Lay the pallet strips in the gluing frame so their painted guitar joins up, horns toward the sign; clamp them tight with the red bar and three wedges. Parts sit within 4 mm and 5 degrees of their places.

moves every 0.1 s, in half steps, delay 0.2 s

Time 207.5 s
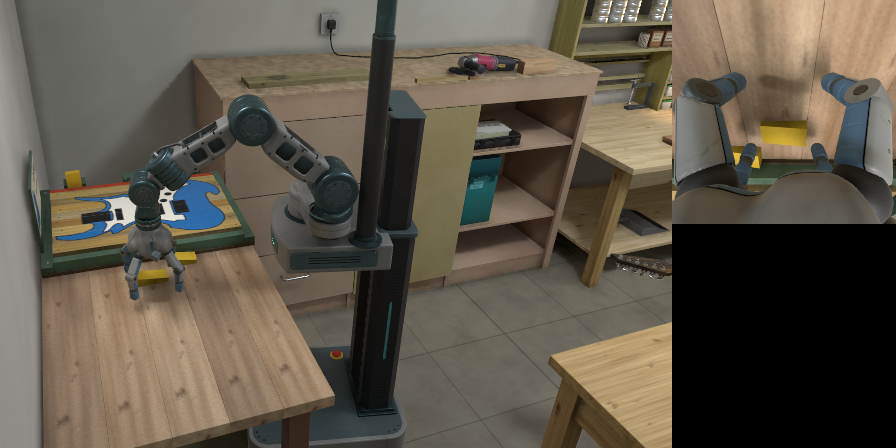C530 R401731575497600507408494538131t500425658i574500658m500575658r425500657e462627584

R516482521496502498500
R528492542493504498500
R542496561492504497500
R550498570490504495500
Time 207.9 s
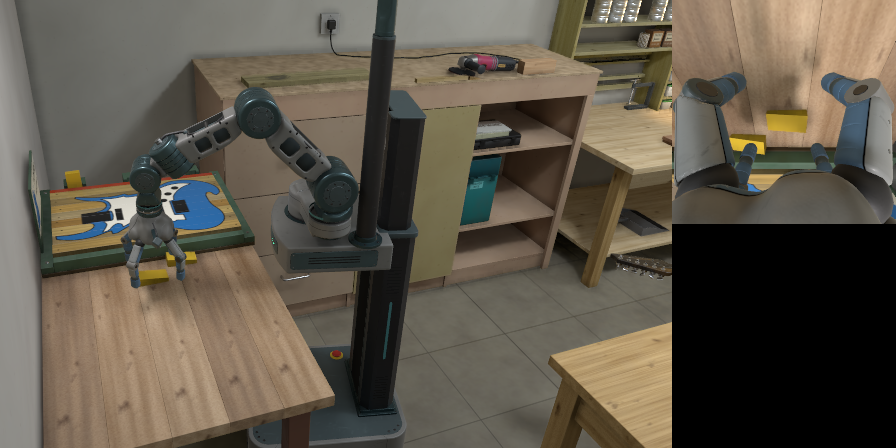C530 R403723577497600506408495538131t500425658i574500658m500575658r425500657e466623586

R549500569490504495500e534484545
R538500557492504497500
R530500540495502497500
R514500519
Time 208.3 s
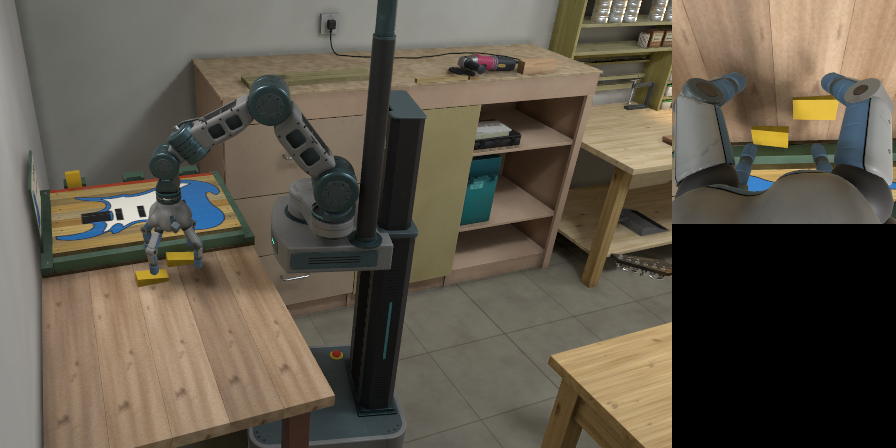C530 R412723590500600500409500541131t500425658i574500658m500575658r425500657e473618594

R504502507
hold
R500500500
hold
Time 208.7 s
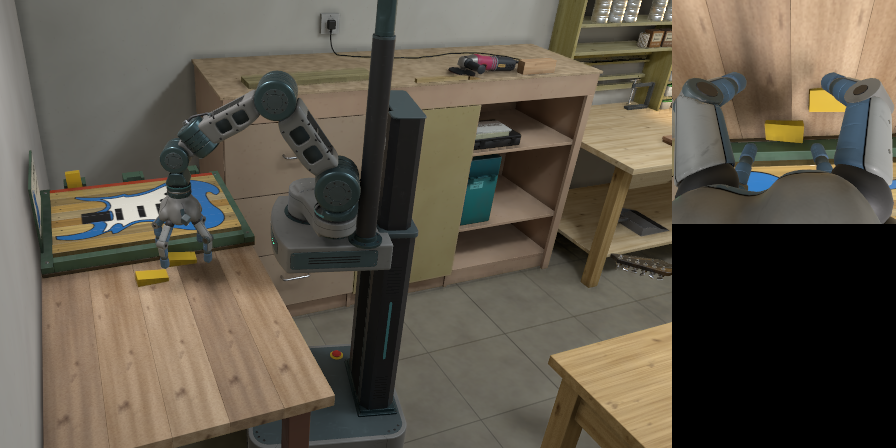C530 R416723595501600497409502542131t500425658i574500658m500575658r425500657e475617598

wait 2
R500516500498500501500
R500532500
R500542500
R499540498498500501500
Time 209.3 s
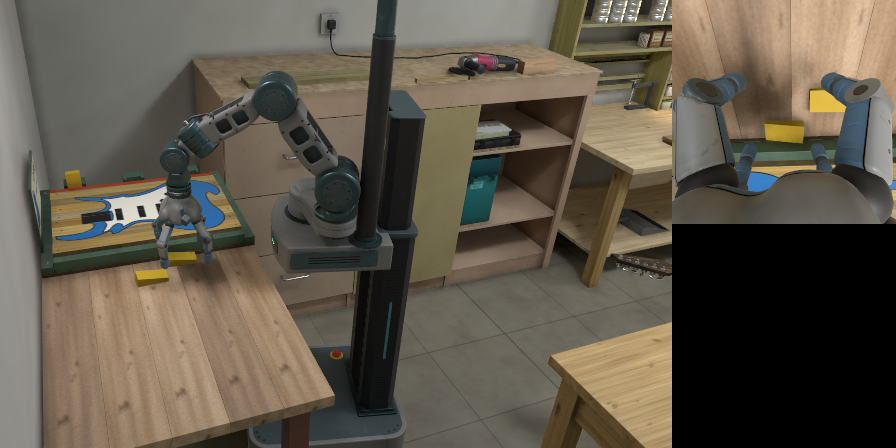C530 R416724595501600497409502542131t500425658i574500658m500575658r425500657e475618598

R502536499
R500528500
R500524500
R500522500
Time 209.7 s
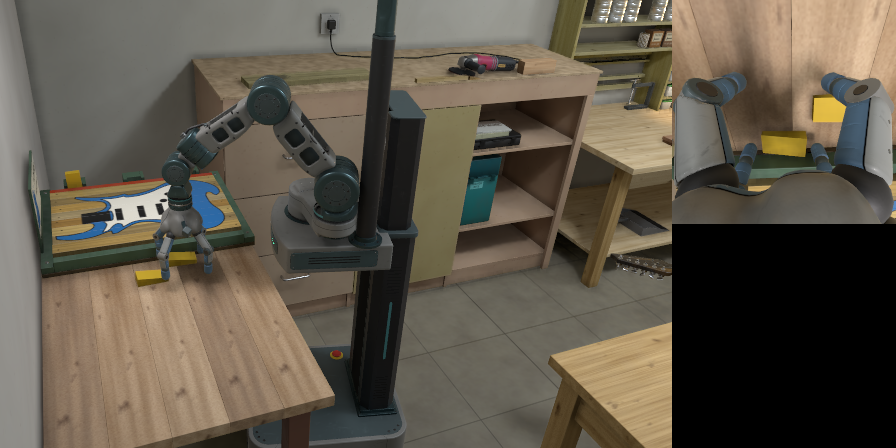C530 R416732595500600496409502542131t500425658i574500658m500575658r425500657e471620598

R501514502
hold
R500500500
Rt500504500i496500500m500495500r505500500
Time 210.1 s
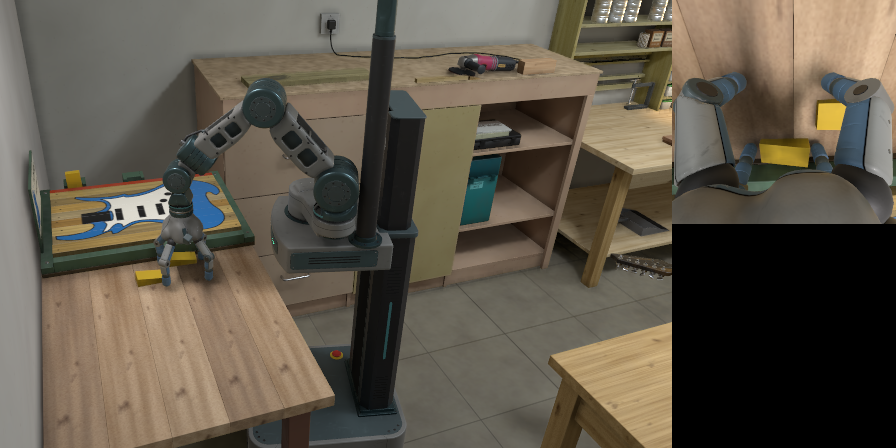C530 R416737595500600496409502542131t500425658i574500658m500575658r425500657e468622598

hold
Rt500504500i496500500r505500500
Rt500505500i496500500m500495500r505500500
Ri496500500r504500500
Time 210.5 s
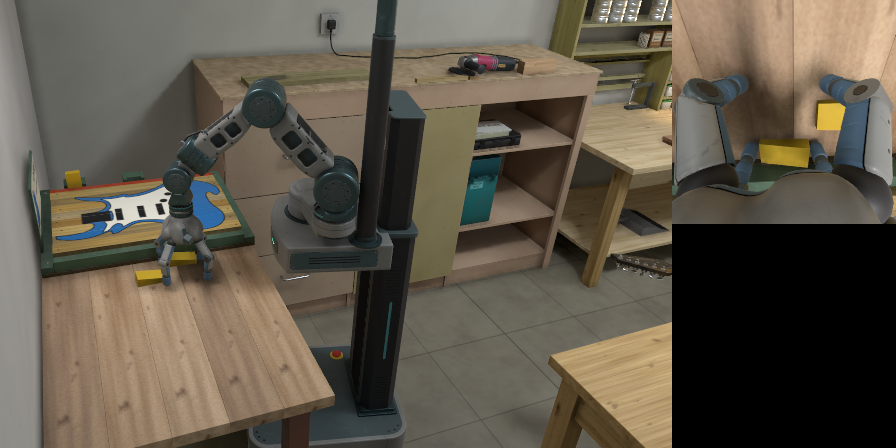C530 R416737595500600496409502542122t500430658i570500658m500570658r430500657e468622598

Rt500502500m500496500r504500500
Rt500510500i483500500m500483500r517500500
Rt500519499i471500497m500470497r530500497
Rt500499500i502500500m500500499r499500500
Ri512500500m500501500
Rm500501500
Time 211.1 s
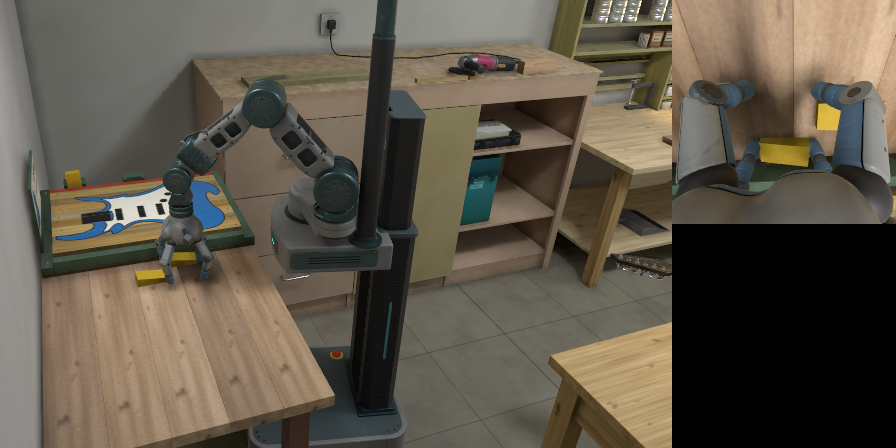C530 R416737595500600496409502542104t500442658i554500658m500565658r436500658e468622598

hold
hold
Rm500498500
R498498501r501500500
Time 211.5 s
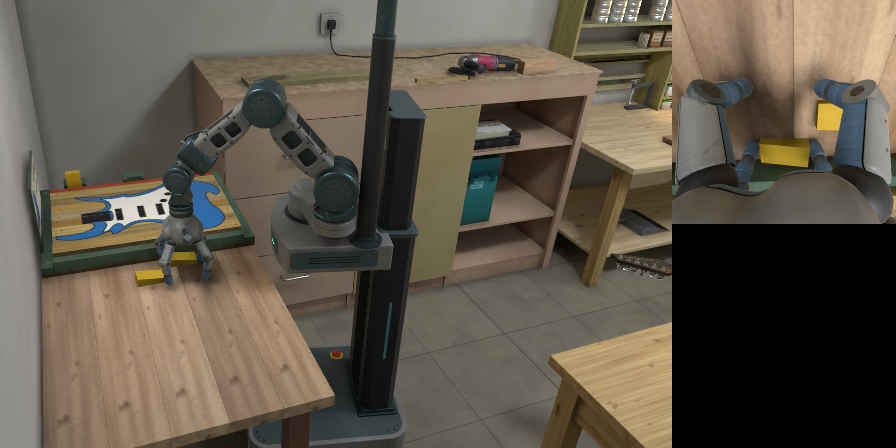C530 R416737595500600496409502542115t500434658i565500658m500568657r433500657e468622598

R498488501492500497500
R500476503486500493500m500498500r502500500
R500468506482498492500m500497500
R503466503479498491500
R514470501477494488500
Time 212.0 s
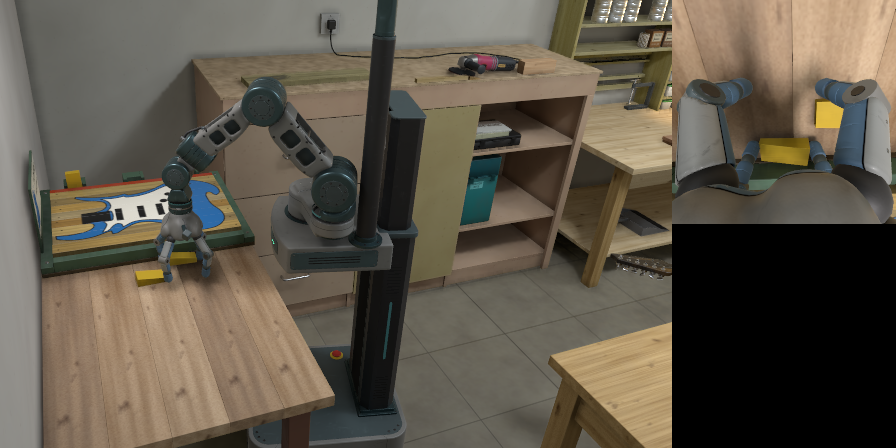C530 R416734595502600491409506542114t500434658i565500658m500567657r433500657e468621600

R526476499478488487500
R536482495478484487500r503500500
R540484494478482487500e498504523
R540484494478482487500m500497501
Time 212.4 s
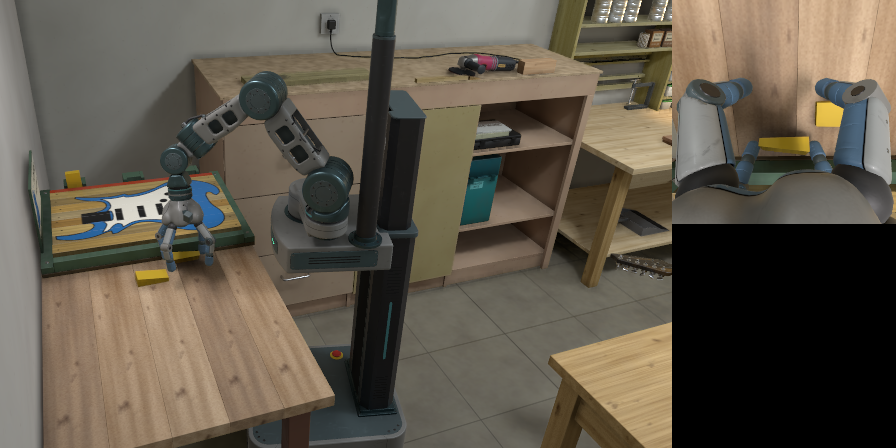C530 R419728595510597477408518536114t500434658i565500658m500567657r433500657e467619604

R539484496480482489500
R539484496480482489500r503500500e485496516
R540484494478484487500e482496516
R534486494480486489500m500497500
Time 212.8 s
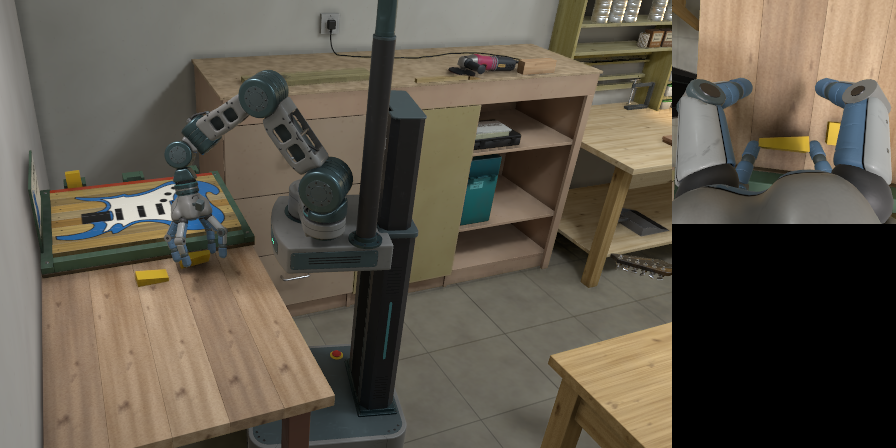C530 R427724593522591465407530520114t500434658i565500658m500567658r433500657e467620608

R529490496484488490500
R517494498490492495500m500496500
R506498500497496497500r504500500
hold
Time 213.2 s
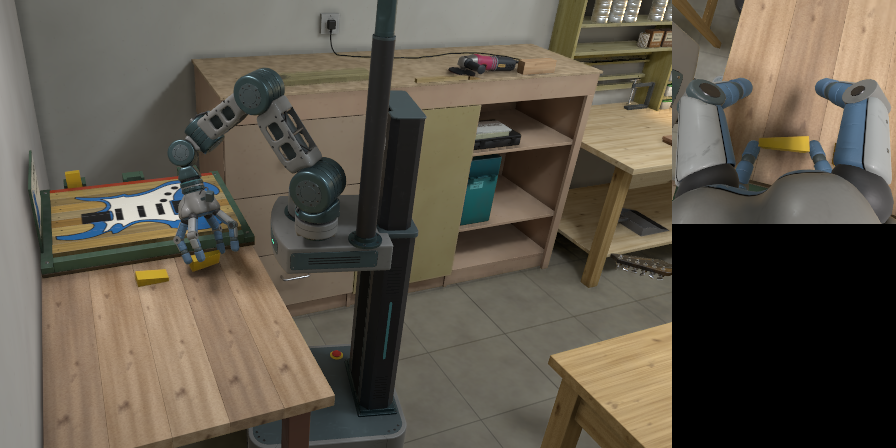C530 R435721591532584456408539505114t500434658i565500658m500566658r433500657e464620611

R500500500m500497499
hold
hold
Rm500496500
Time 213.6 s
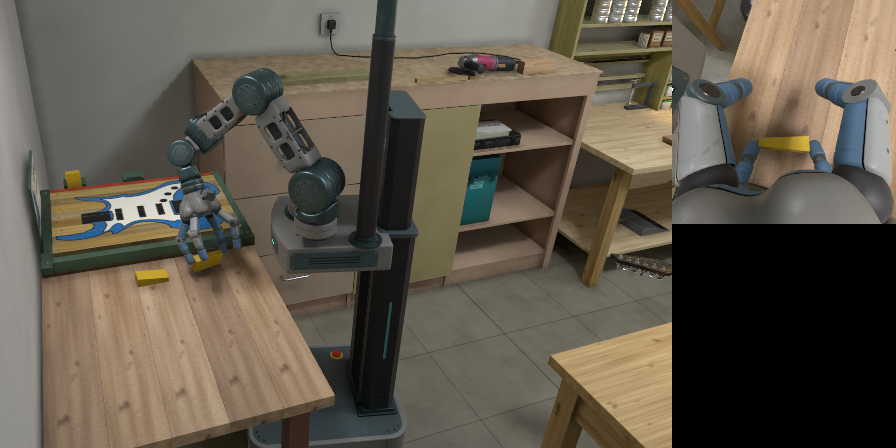C530 R436721591534583455408540503113t500434658i565500658m500566658r434500657e463620612

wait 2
R500508500
R500516500
R498516501
R497512503m500496501
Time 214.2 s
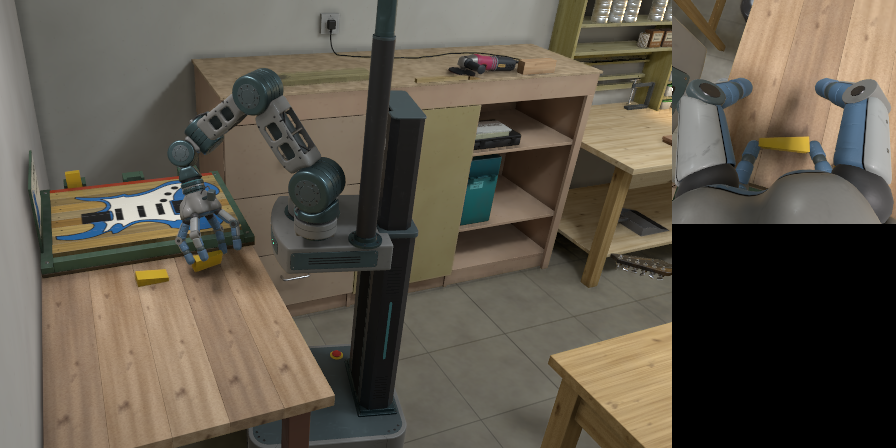C530 R436722591534583455408540503113t500434658i565500658m500566657r434500657e463620612

R495508504
R495506507
R495504507
R495502507t500494500i507500500m500502501r498500501
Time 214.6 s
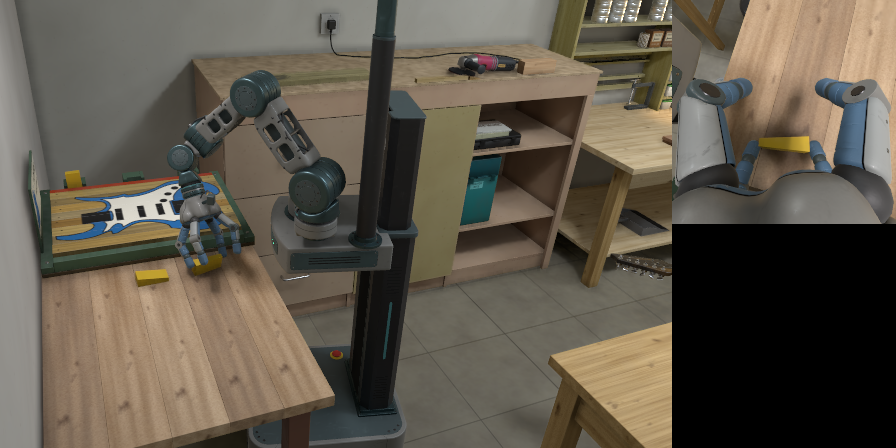C530 R436724592534582455408540503113t500434658i565500658m500566657r434500657e461622612

Rt500490500i511500500m500508501r492500501
R500498500m500509500r490500501
R503498497m500508500r493500500
R503498497m500504499
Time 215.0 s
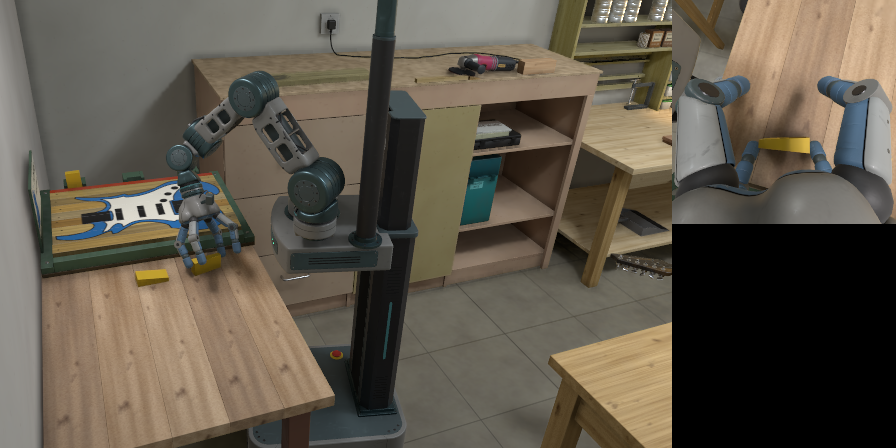C530 R435725593534583455408540503122t500429658i571500658m500569658r431500658e460622613

R503498497r499500499
R503496497
hold
R502496499
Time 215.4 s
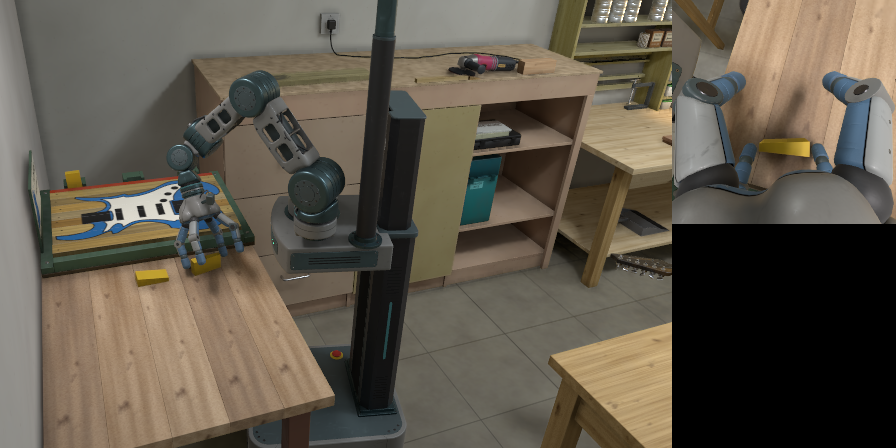C530 R435725593534583455408540503133t500424658i576500658m500576658r424500658e461622613

R500484497504500505500
R502470496509500508500i499500500m500499500r501500500
R502468493513502509500t500504500i493500501m500493501r508500501
R492476488513502509500t500499500i499500500m500499500r501500500
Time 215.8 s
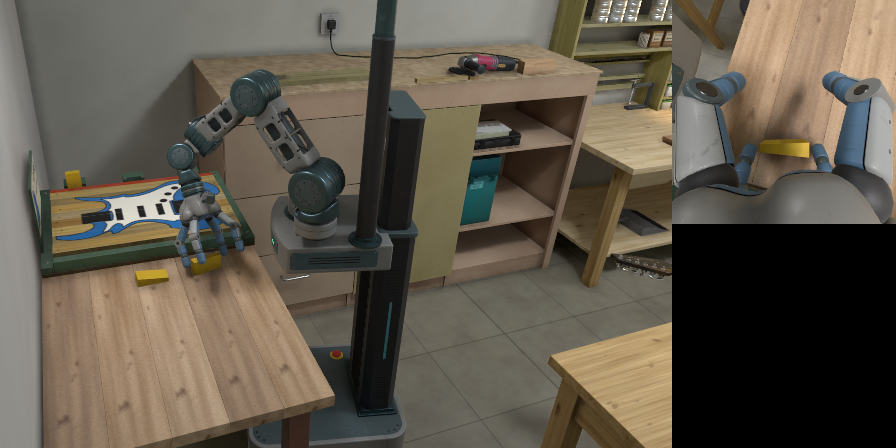C530 R435723592533583456408539504133t500424658i576500658m500576658r424500657e463620612

R470490478515506511500t500506501i491500501m500491501r509500501
R450502467519510513500t500499499i502500499m500502499r497500499
R438508459523512514500t500499499
R432508455524514516500r495500499
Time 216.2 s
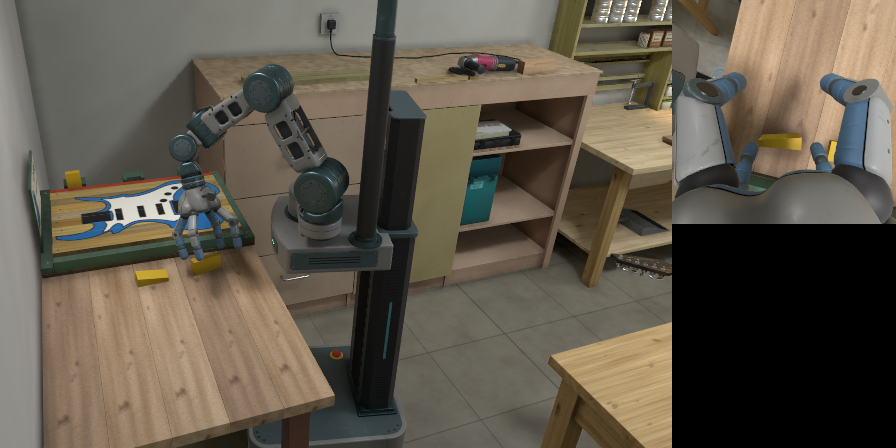C530 R433718590526590464406531509127t500426658i572500658m500572658r429500658e470616606

R432508455524514516500t500499500m500502500
R432510455523514517500e492516460
R434510454523514517500e493522458
R437510454522512516500
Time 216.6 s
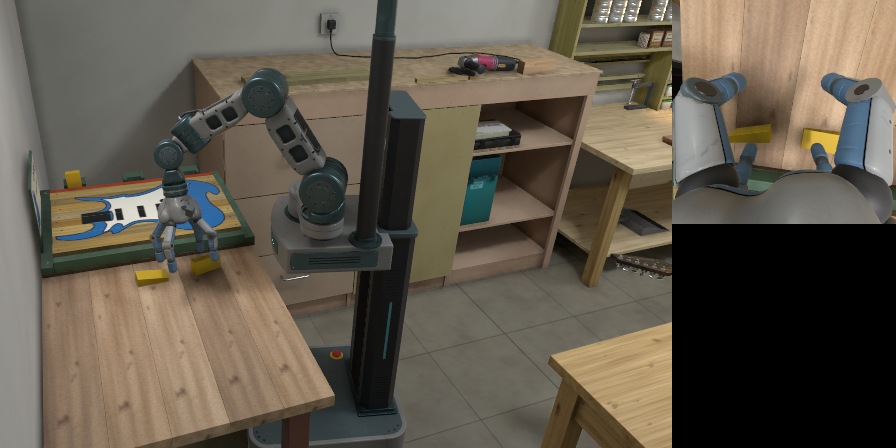C530 R419720581514597478405519523130t500425657i574500657m500574657r426500657e468617598

R446508462519510513500
R459506474515508511500
R480502489
hold
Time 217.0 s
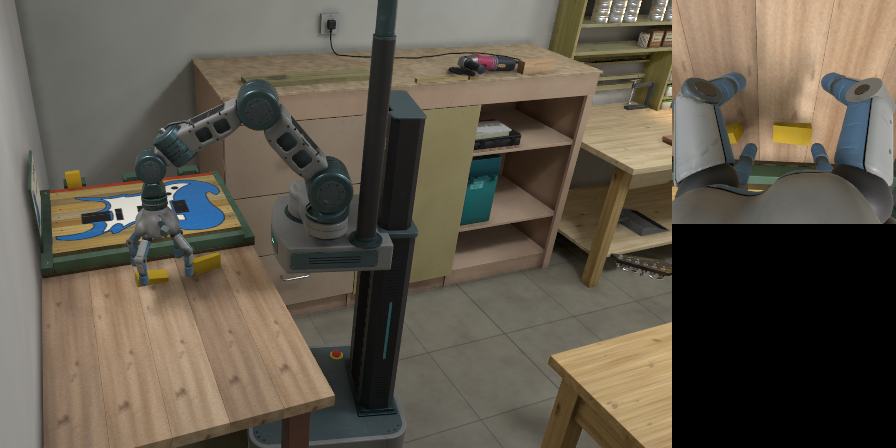C530 R406722573503600493406506533131t500425657i574500657m500575658r426500657e465621590

hold
R500500500
hold
hold
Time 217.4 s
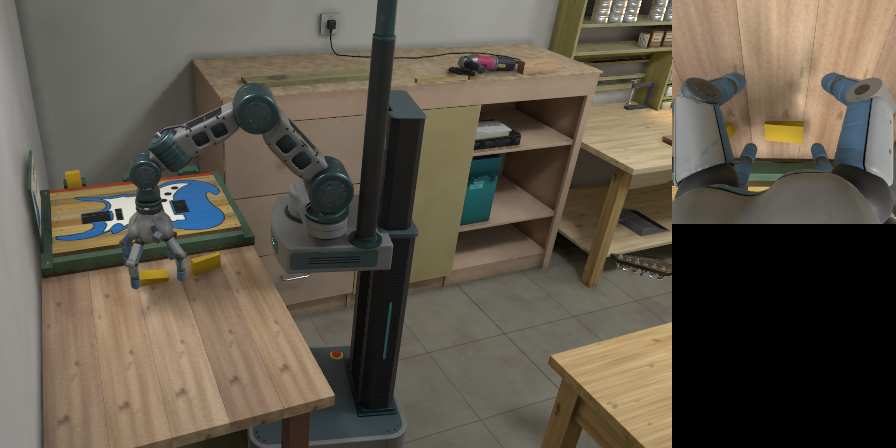C530 R403723572500600496406502535131t500425657i574500657m500575658r426500657e464622588

hold
R498518501
R498534501
R498544501502500499500
R500542500
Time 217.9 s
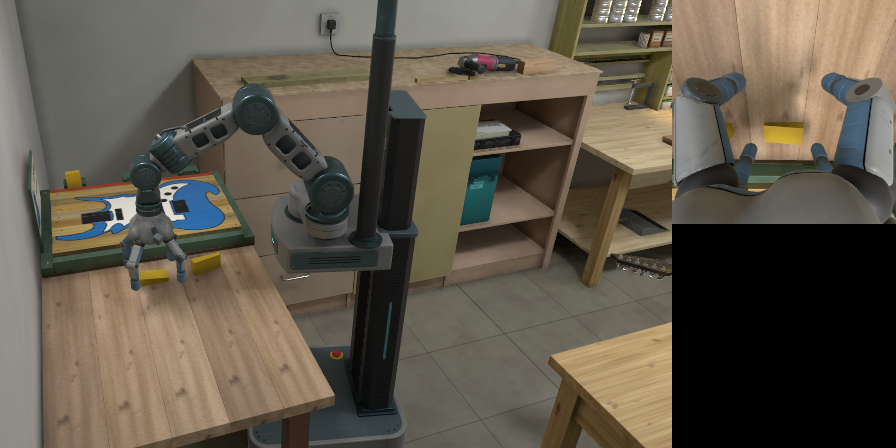C530 R403725572500600496406502535131t500425657i574500657m500575658r426500657e464622587

R501536502
R501530502
R501526502
R500522500
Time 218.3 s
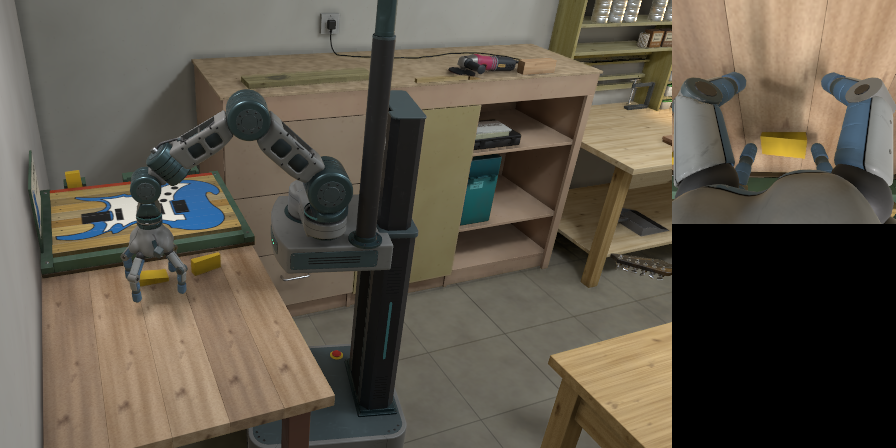C530 R403733572501600496406502535131t500425657i574500657m500575658r426500657e460626586

R500514500
hold
hold
Rt500506500i494500500m500495500r506500500
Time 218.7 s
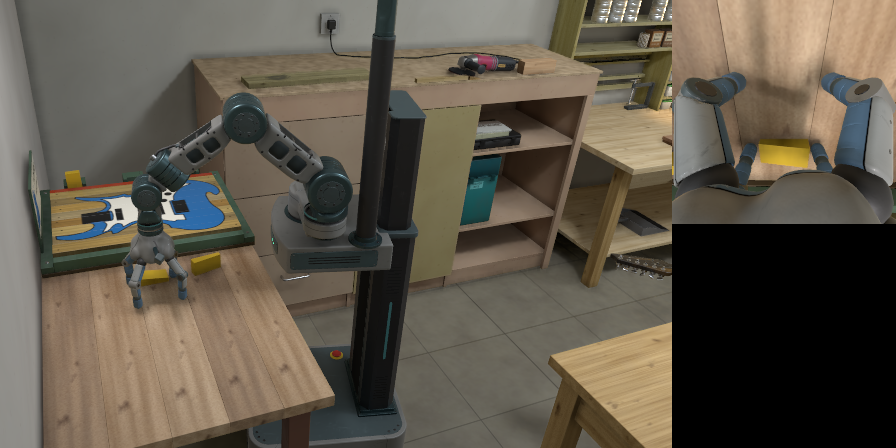C530 R403737572501600496406502535131t500425657i574500657m500575658r426500657e458628586

hold
Rt500506500i494500500m500495500r506500500
Rt500504500i496500500m500495500r505500500
Rt500503500i495500500m500496500r505500500
Rt500511500i484500500m500485500r516500500
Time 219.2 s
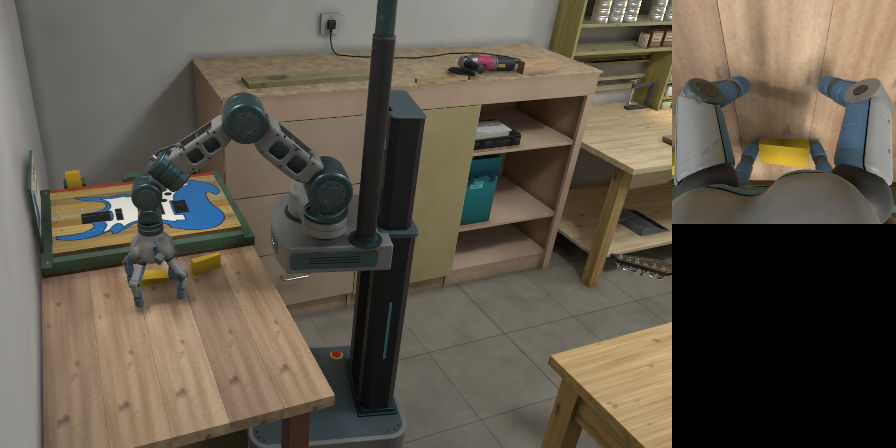C530 R403737572501600496406502535119t500432657i568500657m500570657r431500657e458628586

Rt500501500i499500500m500498500r501500500
Rm500499500
Ri507500500
Rm500498500
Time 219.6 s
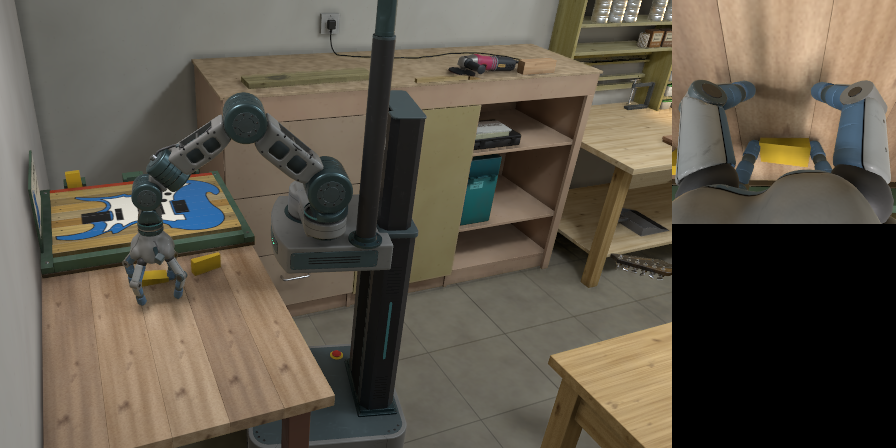C530 R403737572501600496406502535111t500437657i561500657m500567657r434500657e458628586

Rr501500501
hold
R500498500m500497500
R498488501493500498500
R498476501486500493500r502500500
R498468504482500489500r503500500
